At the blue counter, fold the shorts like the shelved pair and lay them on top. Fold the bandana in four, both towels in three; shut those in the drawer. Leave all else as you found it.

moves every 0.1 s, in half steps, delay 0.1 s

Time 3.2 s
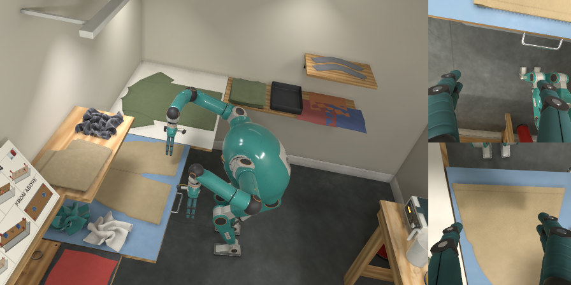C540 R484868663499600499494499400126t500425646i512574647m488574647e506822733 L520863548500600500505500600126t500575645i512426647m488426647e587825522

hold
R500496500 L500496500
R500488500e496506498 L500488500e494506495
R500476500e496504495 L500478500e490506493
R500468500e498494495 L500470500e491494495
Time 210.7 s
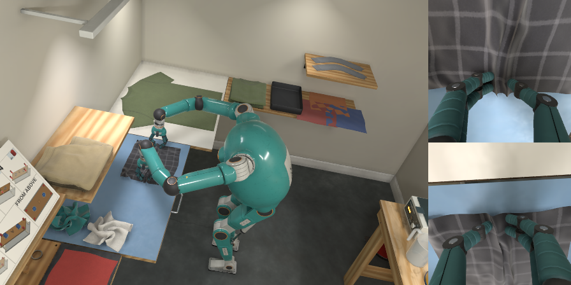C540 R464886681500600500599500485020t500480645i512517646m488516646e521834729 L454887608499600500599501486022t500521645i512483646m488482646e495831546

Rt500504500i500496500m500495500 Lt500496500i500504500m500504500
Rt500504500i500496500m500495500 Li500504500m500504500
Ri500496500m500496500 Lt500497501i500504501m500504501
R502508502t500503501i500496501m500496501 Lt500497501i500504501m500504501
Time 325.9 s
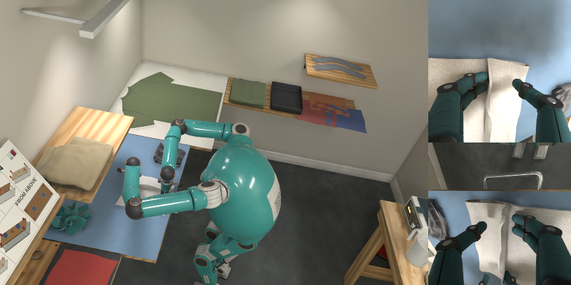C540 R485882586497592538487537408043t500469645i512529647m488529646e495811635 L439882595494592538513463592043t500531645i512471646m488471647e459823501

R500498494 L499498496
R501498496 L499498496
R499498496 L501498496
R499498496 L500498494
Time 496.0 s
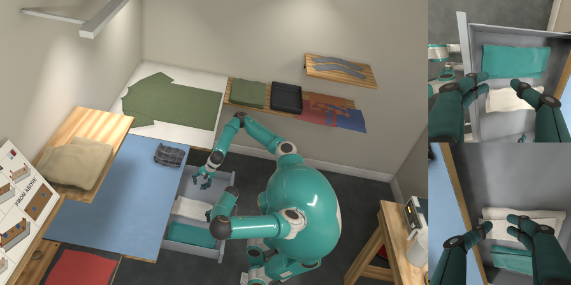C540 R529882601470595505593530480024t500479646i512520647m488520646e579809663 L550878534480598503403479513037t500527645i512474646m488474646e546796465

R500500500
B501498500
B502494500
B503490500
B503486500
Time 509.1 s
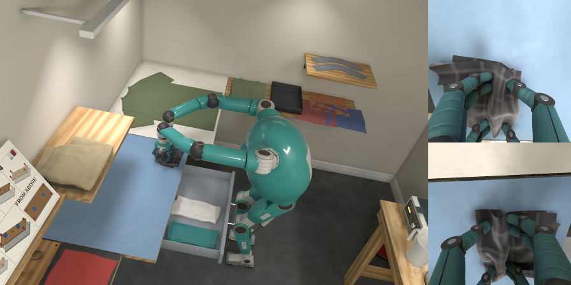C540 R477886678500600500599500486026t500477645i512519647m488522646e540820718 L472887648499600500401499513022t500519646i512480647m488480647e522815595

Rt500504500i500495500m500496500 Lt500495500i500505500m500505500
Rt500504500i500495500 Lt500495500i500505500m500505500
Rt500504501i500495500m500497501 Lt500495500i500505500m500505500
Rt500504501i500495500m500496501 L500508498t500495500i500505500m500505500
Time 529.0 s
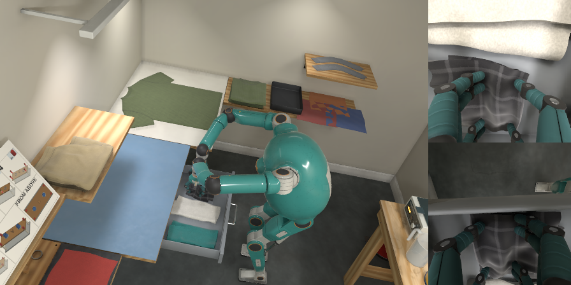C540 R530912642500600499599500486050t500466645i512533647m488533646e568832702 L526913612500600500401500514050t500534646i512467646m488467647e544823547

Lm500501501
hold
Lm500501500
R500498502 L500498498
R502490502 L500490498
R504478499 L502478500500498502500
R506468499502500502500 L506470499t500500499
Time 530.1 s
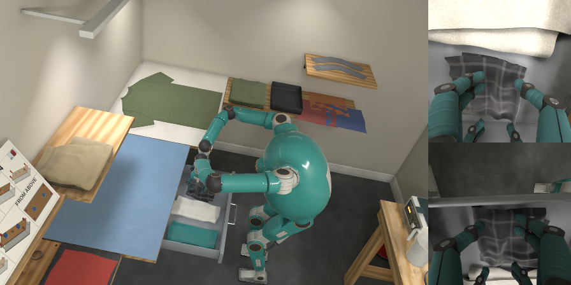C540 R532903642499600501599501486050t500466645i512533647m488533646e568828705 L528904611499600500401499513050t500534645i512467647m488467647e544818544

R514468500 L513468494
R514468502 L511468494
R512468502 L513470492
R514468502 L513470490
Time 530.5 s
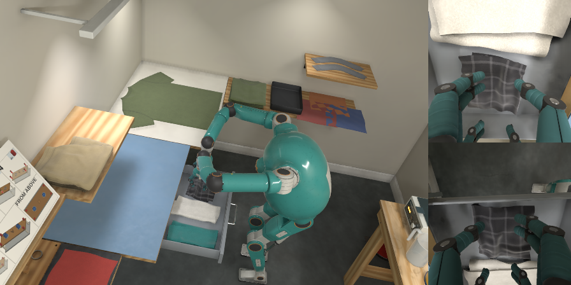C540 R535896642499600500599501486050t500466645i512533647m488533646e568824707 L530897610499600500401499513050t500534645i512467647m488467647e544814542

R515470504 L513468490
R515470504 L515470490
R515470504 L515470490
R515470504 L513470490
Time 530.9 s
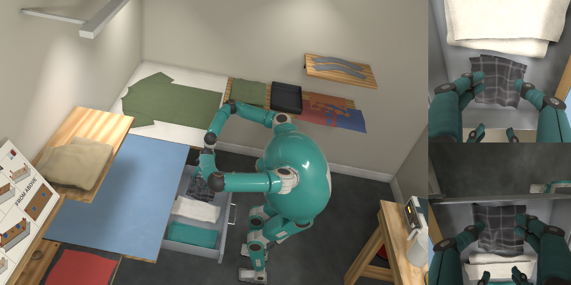C540 R539889643499600500599501486050t500466645i512533647m488533646e569821709 L534890608499600500401499513050t500534645i512467647m488467647e545809538

R515470504 L513470490
R514470502 L513470490
R513474504 L511474490
R510482503 L509482493
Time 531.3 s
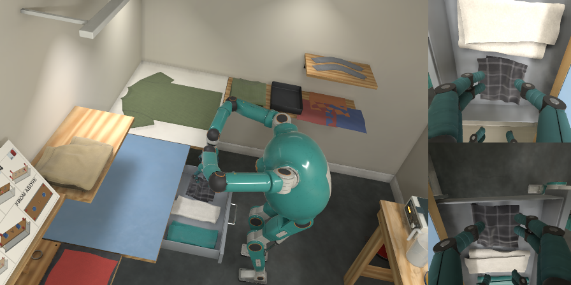C540 R542882643499600500599501486050t500466645i512533647m488533646e570817711 L536883606499600500401499513050t500534645i512467647m488467647e546806535

R504490501 L504490497
R502496500
L500500500
hold
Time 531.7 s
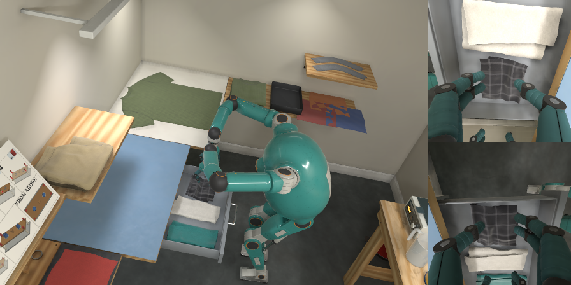C540 R543881644500600500599501486050t500466645i512533647m488533646e571816712 L537881605500600500401499513050t500534645i512467647m488467647e546804534

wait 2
B499501500
B492506500
B482513500
L503498495 B472521499
B464527499
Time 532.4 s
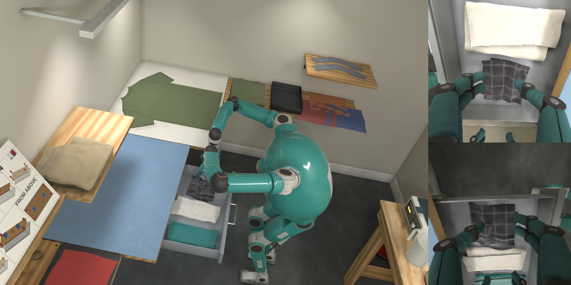C540 R546881641500600500599500486050t500466645i512533647m488533646e574816709 L540882603500600500401500513050t500534645i512467647m488467647e549804531

B459530499
B457531499
B459530499
B463527499
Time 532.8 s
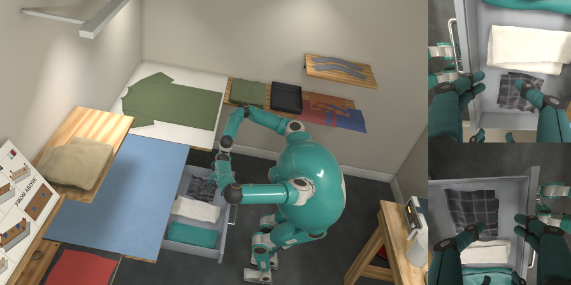C540 R562881626500600500599500486050t500466645i512533647m488533646e589816694 L555881587500600500401500513050t500534645i512467647m488467647e564804516

B470523499
B479516499
R496502503 B490508500
hold
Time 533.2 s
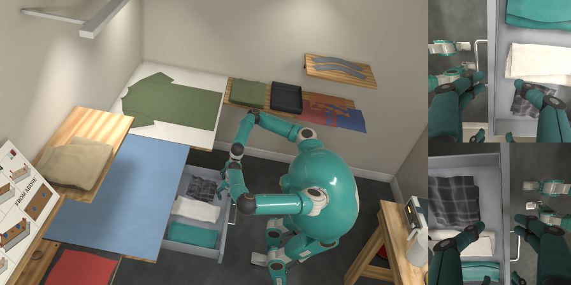C540 R574880614499600501599501486050t500466645i512533647m488533646e602816683 L568881575499600501401499514050t500534645i512467647m488467647e576804504

hold
hold
hold
hold
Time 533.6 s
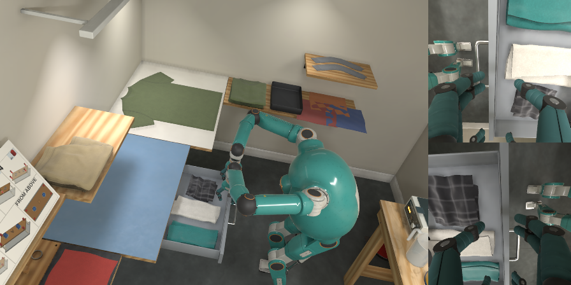C540 R574881614500600500599500486050t500466645i512533647m488533646e602816682 L568881575500600500401500514050t500534645i512467647m488467647e577804504

hold
hold
R504500499500506502500t500505500i500495500m500495500 L499500494
R512502498500516502500 L498498488
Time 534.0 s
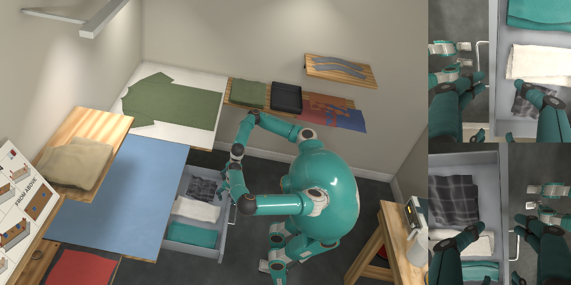C540 R574881614500600500599500486050t500466645i512533647m488533646e602816682 L568881575500600500401500514050t500534645i512467647m488467647e577804504

R518504497499524504500t500505500i500495500m500495500 L497496482500500502500
R522504499499530504500t500505500i500495500m500495500 L497496480
R524504498499532504500t500505500i500495500m500495500 L496496476500500502500
R524506496499534506500t500505500i500495500m500495500 L496496476
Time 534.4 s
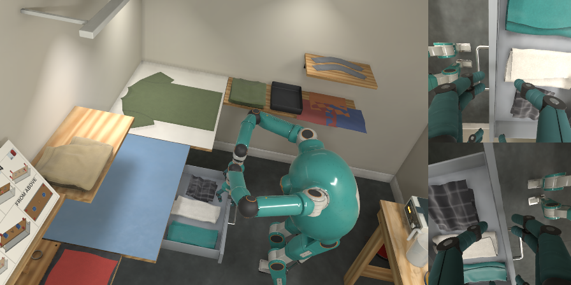C540 R578881613497600500595503469039t500471645i512528647m488527646e603816683 L567881572499600500401499514050t500534645i512467647m488467647e578803500

R524506496499534506500t500505500i500495500m500495500 L496496476500500502500
R524506496499532504500t500505500i500495500m500495500 L498496476
R522506497499532504500t500505500i500495500m500495500 L497494478500500502500
R518508497499532504500t500505500i500495500m500495500 L497494480
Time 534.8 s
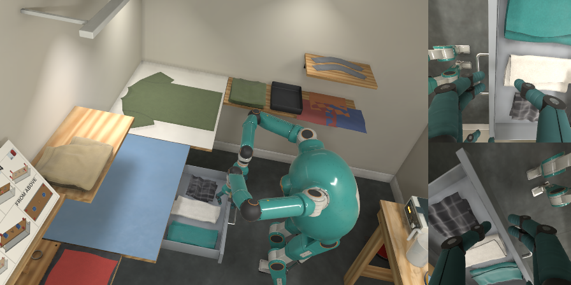C540 R583883613493600500584506446027t500478645i512522647m488521646e604818685 L567880566497600501401497514050t500534645i512467647m488467647e580803495

R516510498499532504500t500505500i500495500m500495500 L497496480498500502500
R516512498497534505500t500505500i500495500m500495500 L497498482
R516512498497534505500t500505500i500495500m500495500 L498496484500500502500
R514512498497532507500t500505500i500495500m500495500 L500496484
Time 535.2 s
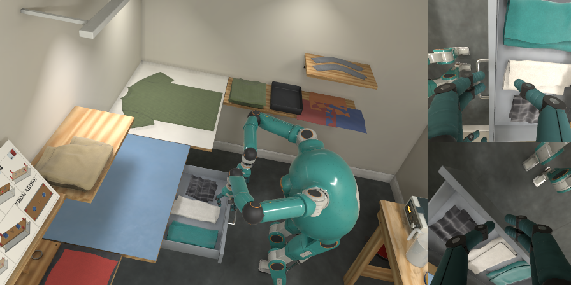C540 R587885612489599501565508425013t500484645i512515647m488515647e604821685 L566879562496600500401496514050t500534645i512467647m488467647e582802490

R512512498497532507500t500505500i500495500m500495500e500506500 L500496484500500502500
R512512500497534505500t500505500i500495500m500495500 L498496484
R512512498497534505500t500505500i500495500m500495500 L498496484500500502500
R512516498497532505500t500505500i500495500m500495500 L500496484500500502500
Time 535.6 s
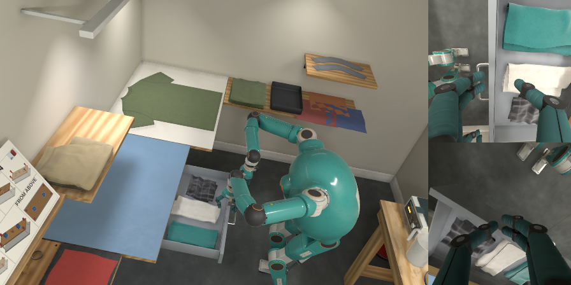C540 R589888612485599502544508411002t500491645i512510647m488509647e604823684 L566878558494600501401494514050t500534645i512467647m488467647e584801487

R510518499495532505500t500501500i500498500m500499500 L499496482500500502500
R508520499495532505500t500506498i500495498m500495498 L499496480500500502500
R506524499495532505500t500511495i500491496m500491496 L497496480
R504528499495532507500t500514493i500488495m500489495 L497496480500500502500
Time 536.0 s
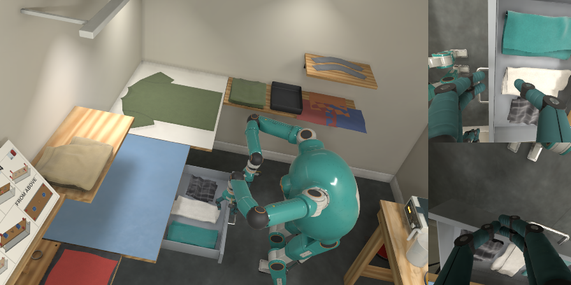C540 R591891612482598502524506403000t500494645i512506647m488506646e604827684 L566877555493600501401493514050t500534645i512467647m488467647e586800484

R502528500495532507500t500510495i500492496m500492496 L499496480
R500528500495532507500t500503499i500497499m500497499 L500496484
R496534501495528507500t500499500i500499500m500499500 L498498488
R494542501495520507500t500501500i500499500 L499498492
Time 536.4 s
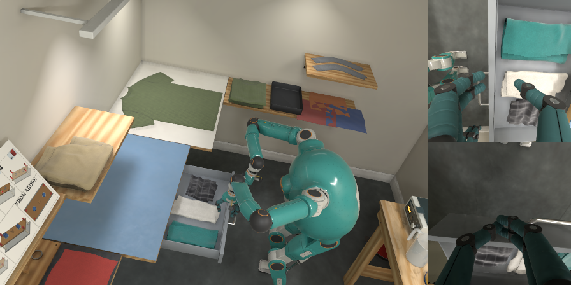C540 R592897611478598503499503400000t500497644i512503646m488503645e605833684 L565876551492600501401492514050t500534645i512467647m488467647e588800480

R494536501497514505500
R496526501499510504500t500502499
R498514500
hold
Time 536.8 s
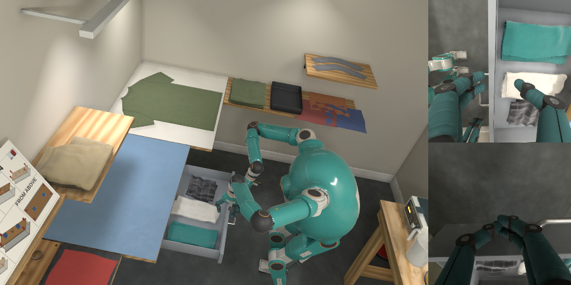C540 R590905612475597504487500401000t500496645i512504646m488504646e607839683 L565876550492600501401492514050t500534645i512467647m488467647e589800479

hold
R494500503500500502500
R489500508501500504500
R484502513501500508500
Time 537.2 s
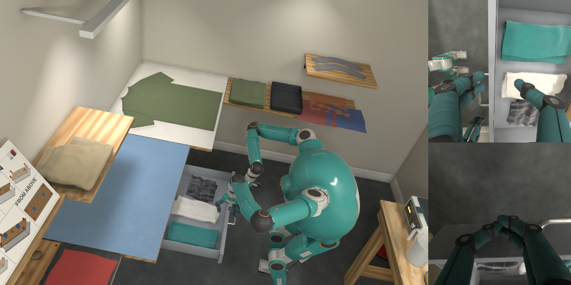C540 R589905612473596504486500401000t500496645i512504646m488504646e607840683 L565876550492600501401492514050t500534645i512467647m488467647e589800479

R478502513501500510500
R474502512501500510500
R471502508501500510500
R470502504501500510500
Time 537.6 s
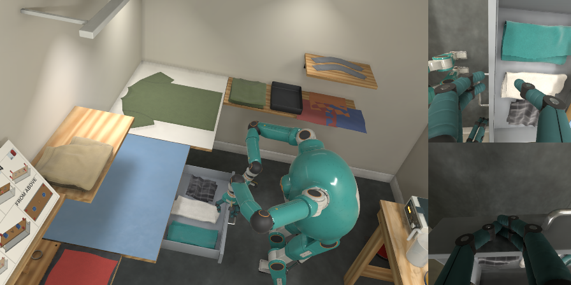C540 R585906615467594505487500401000t500496645i512504646m488504646e608839685 L565876550492600501401492514050t500534645i512467647m488467647e589800479

R466502505499500508500e498492500
R466502505499500508500 Le500492502
R467500507501500510500
R468500505501500510500
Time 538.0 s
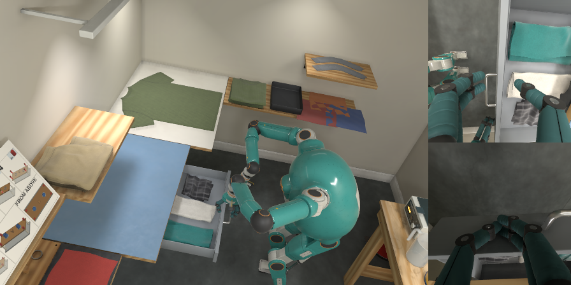C540 R578906616461592505487500401000t500495645i512504646m488504646e608838685 L565876550492600501401492514050t500534645i512467647m488467647e589799480

R466502505501500510500
R466500505501500508500
R466500505501500508500
R468500503501500508500
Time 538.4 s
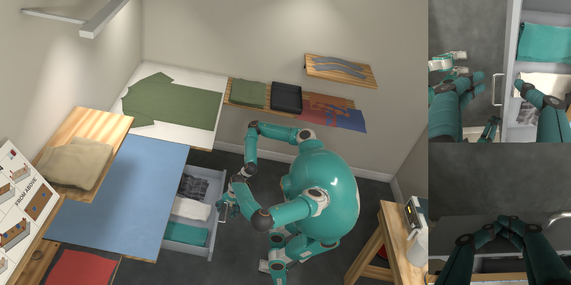C540 R570906617455589506487500401000t500495645i512504646m488504646e608838685 L565876550492600501401492514050t500534645i512467647m488467647e589799480

R468500503501502508500
R466500503501500508500
R466500505501500510500
R468500505500500510500
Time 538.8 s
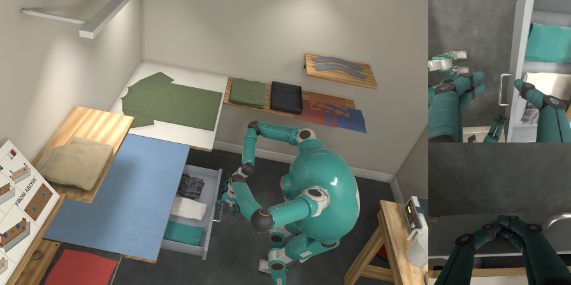C540 R564906618451587507487500401000t500495645i512504646m488504646e607838684 L565876550492600501401492514050t500534645i512467647m488467647e589799480

R468500505499500508500
R466500505501500508500
R468500503501500510500
R468502503501500510500
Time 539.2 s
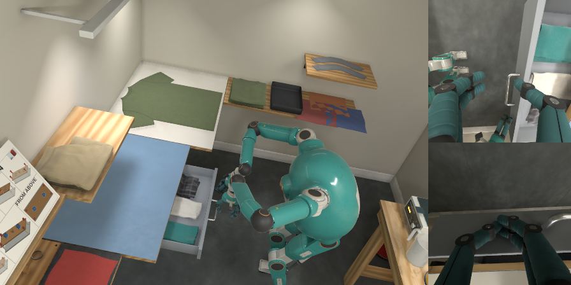C540 R558907619445583507486500401000t500495645i512504646m488504646e607839684 L565876550492600501401492514050t500534645i512467647m488467647e589799480

R468502505501500508500
R468502505501500508500
R468502503501500508500e495498495
R468502503501500508500e493498495
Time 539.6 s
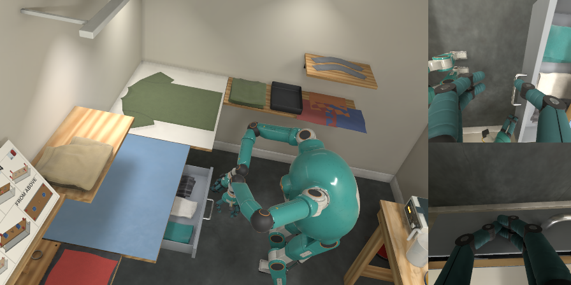C540 R551907619440580508486500401000t500495645i512504646m488503646e607840683 L565876550492600501401492514050t500534645i512467647m488467647e589799480

R468502505501500508500e495500495
R470502504501500508500
R468502505501500510500 L500500500500500502500
R468502505499500508500
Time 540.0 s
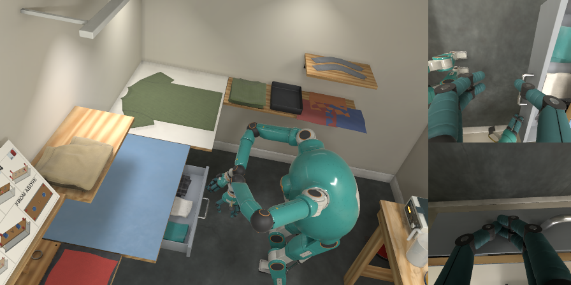C540 R544907621434575509486500401000t500495645i512504646m488503646e606840681 L565876550491600501401491514050t500534645i512467647m488467647e589799480

R468502505499500508500
R468502503501500508500
R470502502501500506500
R470500504501500506500
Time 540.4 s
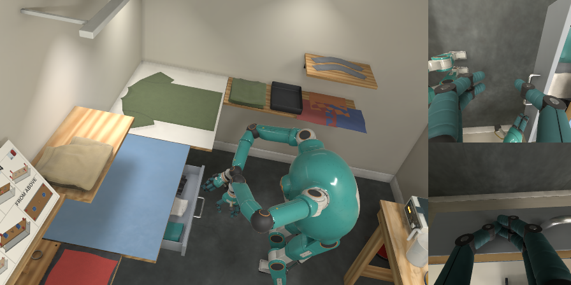C540 R538907621431572509486500401000t500495645i512504646m488503645e606841680 L565876550491600501401491514050t500534645i512467647m488467647e589799479

R468500505501500506500
R466502503501500506500
R468502503501500506500
R468502505501500506500
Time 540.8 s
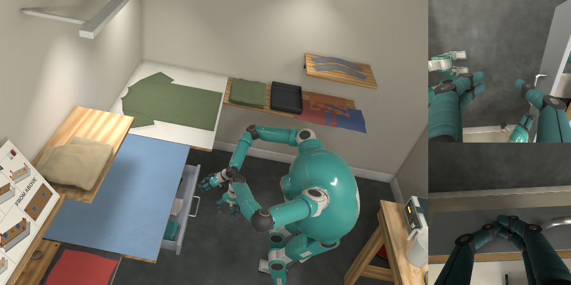C540 R531908622428569510486500401000t500495645i512504646m488503645e605842679 L565876550491600501401491514050t500534645i512467647m488467647e589799479

R468502505501500506500
R468502505501500506500e495498491
R470502504501500506500e494498489
R468502505501500506500t500502499e496502488
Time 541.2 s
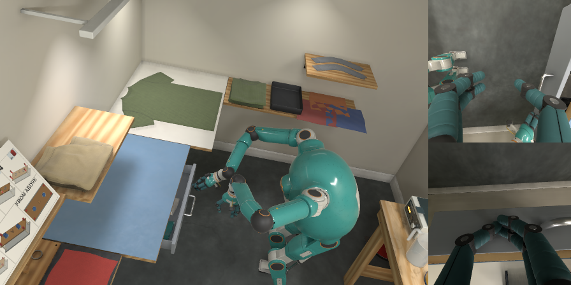C540 R524908623425565511486500401000t500495645i512504646m488503645e604842676 L565876550491600501401491514050t500534645i512467647m488467647e589799479

R470502504501500506500e497504490
R474502504
R482500501501500504500
R490500501
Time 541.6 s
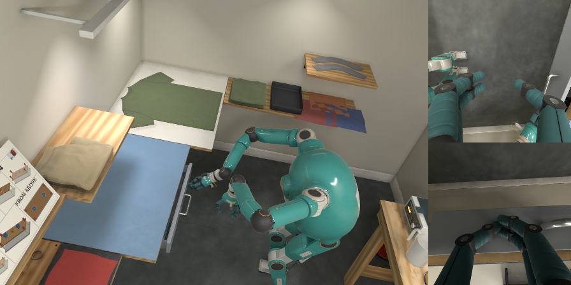C540 R518908624422562511486500401000t500495645i512504646m488503645e603843674 L565876550491600501401491514050t500534645i512467647m488467647e589799479

Rm500500501
Rm500500501
hold
R498502500
R494502501
R490502501500498502500
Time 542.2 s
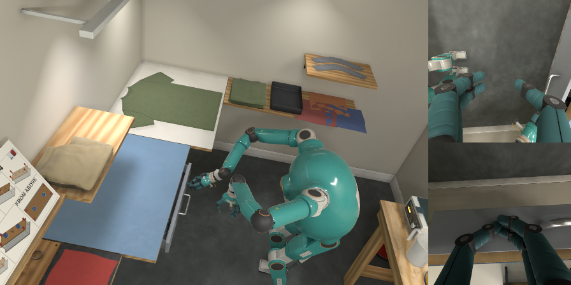C540 R518908624422561511486500401000t500495645i512504646m488503646e603843674 L565876550491600501401491514050t500534645i512467647m488467647e589799479

R488502502t500502499
R488502502m500501500
R488502502
R488502502
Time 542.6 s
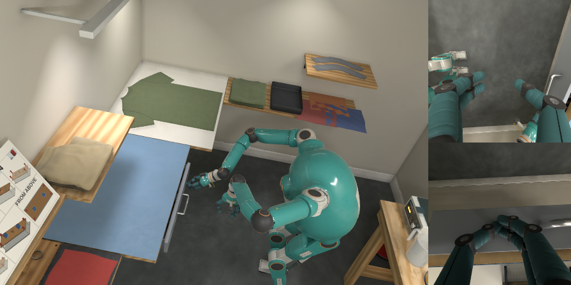C540 R516908624421561511487500401000t500495645i512504646m488503646e603843673 L565876550491600501401491514050t500534645i512467647m488467647e589799479

R488500502t500501499
R486500502
R486502502
R488502502
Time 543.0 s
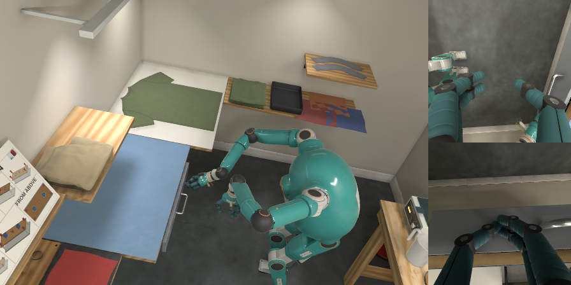C540 R513908625421561511487500401000t500495644i512504646m488503645e602843672 L565876550491600501401491514050t500534645i512467647m488467647e589799479

R490502501
R490500501
R490500501
R490502501
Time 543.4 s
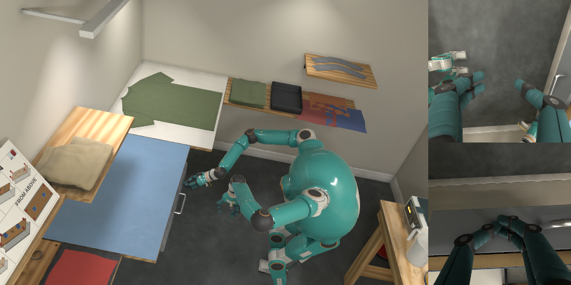C540 R511908625421561510487500401000t500494644i512504646m488503645e602843671 L565876550491600501401491514050t500534645i512467647m488467647e589799479

R490502501
R492500501
R494500501
R494500501
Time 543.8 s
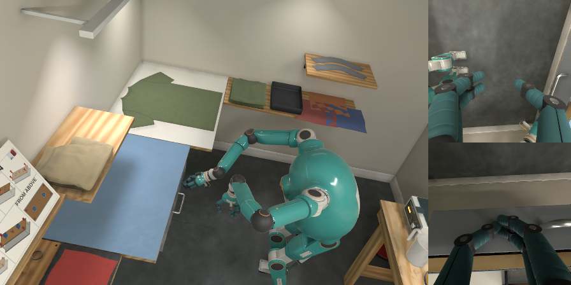C540 R510908625421561510487500401000t500494644i512504646m488503645e601843670 L565876550491600501401491514050t500534645i512467647m488467647e589799479

R494500501
R494500501
R494500501
R494500501
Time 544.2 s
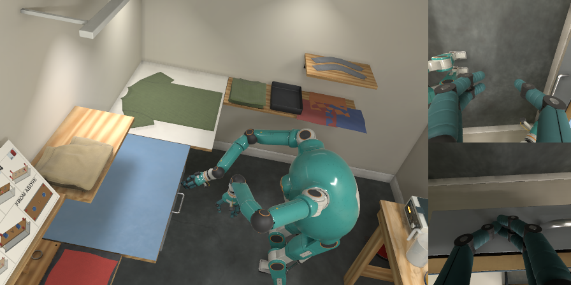C540 R509908625421561511487500401000t500495644i512504646m488503645e601843670 L565876550491600501401491514050t500534645i512467647m488467647e589799479

R494500501
R494500501
R492500501t500502499
hold
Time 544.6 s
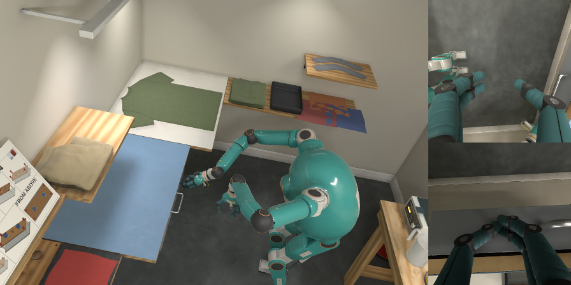C540 R508908626421561510487500401000t500495644i512504646m488503645e601843669 L565876550491600501401491514050t500534645i512467647m488467647e589799479

R494500501
R494500499
R494500501t500502500
R494500501
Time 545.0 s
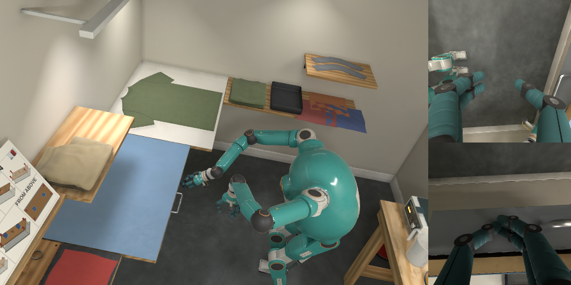C540 R507908626421561510487500401000t500495644i512504646m488503645e601843668 L565876550491600501401491514050t500534645i512467647m488467647e589799479

R492500501
R490500501
R500500500
R500500502t500502499
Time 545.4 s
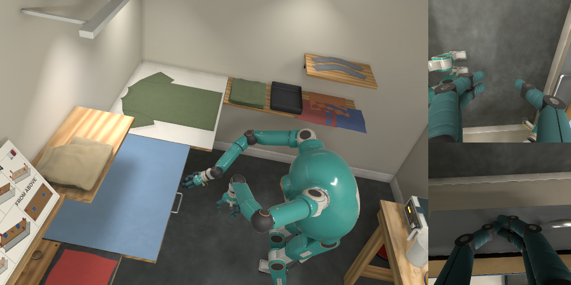C540 R506908625421561510487500401000t500495645i512504646m488502644e601843668 L565876550491600501401491514050t500534645i512467647m488467647e589799479

hold
hold
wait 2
R507500505 Lt500503500i500497500m500497500
R517500506t500490504i500510504m500512505 Lt500511500i500489500m500489500
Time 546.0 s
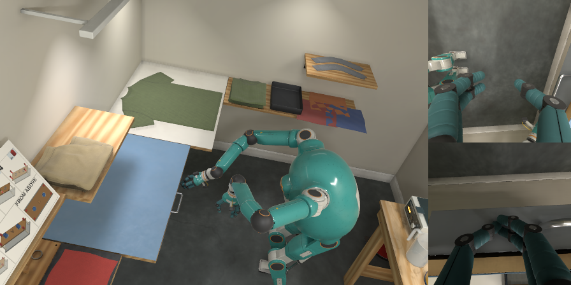C540 R507908625421561510487500401000t500495645i512504646m488503645e601843668 L565876550491600501401491514050t500534645i512467647m488467647e589799479

R531498505t500461508i500538507m500541507 Lt500519500i500481500m500481500
R541496504t500437503i500560503m500563502 Lt500524500i500475500m500475500
R543496506500502498500t500446498 Lt500526500i500478500m500473499
R543498506t500467493i500537493m500535493 Lt500523500i500481500m500481500
